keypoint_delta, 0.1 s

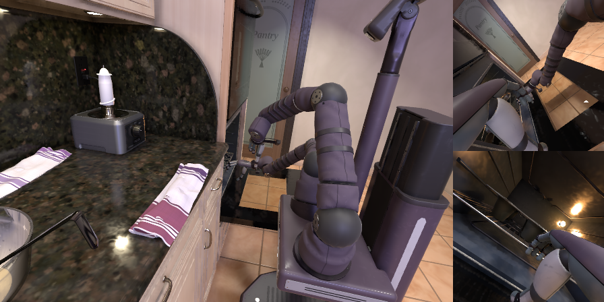R 97 776 1504, -57 81 12, -80 -58 17, 79, tips 15 -3 140, 21 88 140, 4 94 141, -13 88 136, -28 90 121. L 188 496 1135, -4 99 15, -22 14 -97, 84, tips 15 7 139, 24 -92 141, 6 -91 140, -9 -32 70, -23 -31 63. Camera 748, 3 37 93, 100 -7 0

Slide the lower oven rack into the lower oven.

R548479490512508498492496500t500496500i500504500m500509498r500504500l500505500 L500500500500500499499500499t500500500i500500500m500500500r500500500l500499499
